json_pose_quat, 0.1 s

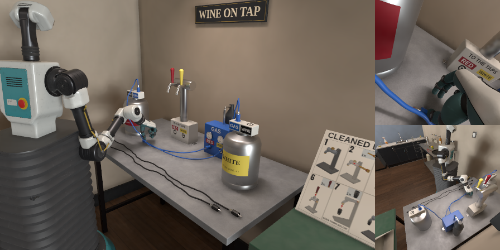R 497 -286 777, 13 7 -99, 85 -51 8, 29, tips 15 24 124, 24 68 125, 6 69 126, -10 41 66, -22 39 59. Base. Camera -874 -984 1363, 90 30 -32, 31 -95 1
{"arm": {"position": [0.497, -0.286, 0.777], "rotation": [0.003, 0.867, 0.493, 0.074], "gripper": 0.029, "thumb": [0.015, 0.024, 0.124], "index": [0.024, 0.068, 0.125], "middle": [0.006, 0.069, 0.126], "ring": [-0.010, 0.041, 0.066], "little": [-0.022, 0.039, 0.059]}, "base": [0.000, 0.000, 0.000]}

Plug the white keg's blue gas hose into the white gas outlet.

{"arm": {"position": [0.482, -0.278, 0.776], "little": [-0.022, 0.039, 0.060]}}
